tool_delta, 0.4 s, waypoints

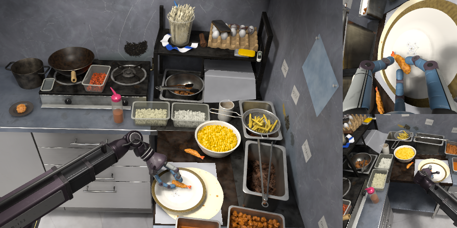R 47 1074 812, 73 59 -35, -53 81 26, 28, tips 0 -23 147, 19 11 146, -19 11 146. Camera 1104, 2 66 75, 100 -3 0

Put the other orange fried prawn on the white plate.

R500494497505500500504t500499500i502501500m498501500
